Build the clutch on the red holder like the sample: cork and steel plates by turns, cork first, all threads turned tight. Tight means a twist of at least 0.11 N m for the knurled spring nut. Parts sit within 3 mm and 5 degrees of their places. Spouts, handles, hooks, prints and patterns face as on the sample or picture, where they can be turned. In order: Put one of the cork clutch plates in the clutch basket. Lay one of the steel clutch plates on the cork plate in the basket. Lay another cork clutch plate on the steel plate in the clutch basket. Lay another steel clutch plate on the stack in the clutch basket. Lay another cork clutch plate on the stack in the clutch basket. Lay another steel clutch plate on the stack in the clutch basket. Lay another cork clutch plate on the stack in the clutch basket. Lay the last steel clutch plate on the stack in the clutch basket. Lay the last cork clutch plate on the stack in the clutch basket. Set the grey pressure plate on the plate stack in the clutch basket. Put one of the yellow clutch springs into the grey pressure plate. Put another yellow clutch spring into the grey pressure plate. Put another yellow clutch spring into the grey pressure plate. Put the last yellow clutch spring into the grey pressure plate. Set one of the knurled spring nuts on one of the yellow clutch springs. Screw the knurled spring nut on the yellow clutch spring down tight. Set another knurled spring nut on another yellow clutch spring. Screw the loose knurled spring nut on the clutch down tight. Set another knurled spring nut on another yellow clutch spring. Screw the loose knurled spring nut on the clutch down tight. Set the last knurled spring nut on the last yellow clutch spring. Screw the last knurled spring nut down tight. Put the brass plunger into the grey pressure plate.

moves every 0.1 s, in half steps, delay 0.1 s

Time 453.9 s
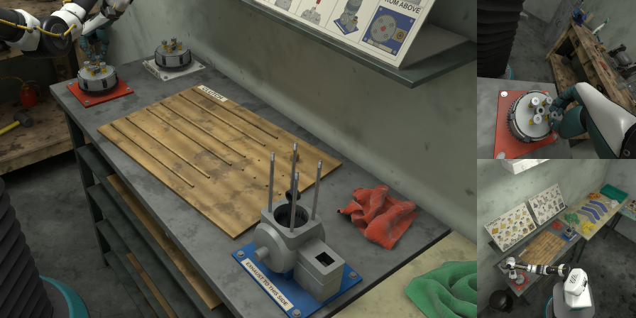C538 R394663587500600501400500501009t515534624i524558625m506559625r490542556l478542551e386617518

hold
hold
R497496500500540500500
R497496500500582500500
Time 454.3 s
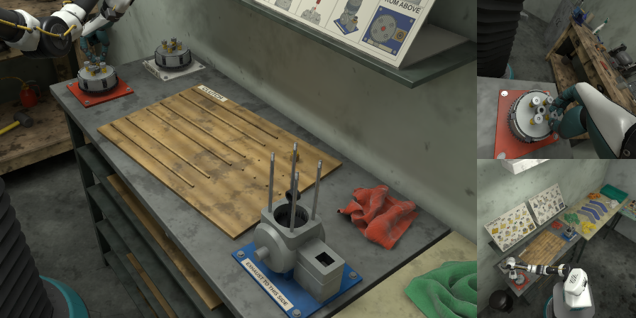C538 R394663587500600500400500503009t515534624i524558625m506558625r490542556l478542551e387619516

R498496497500606500500
R498496497500612500500
R497498500500616500500
R497498499501618502500
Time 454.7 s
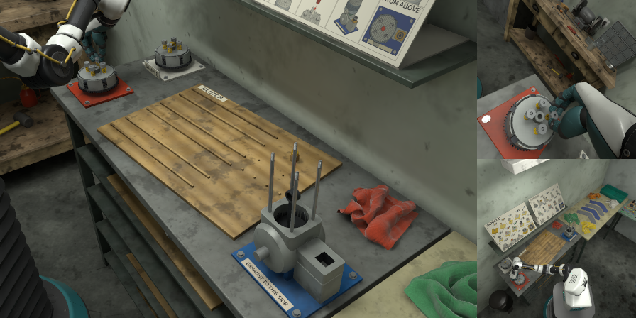C538 R394663586500600500422501562009t514534624i524558625m506559625r490542556l478542551e389630501

R497496499503616501500
R497496499502614499500
R499498498500612500500
R499498498498612501500
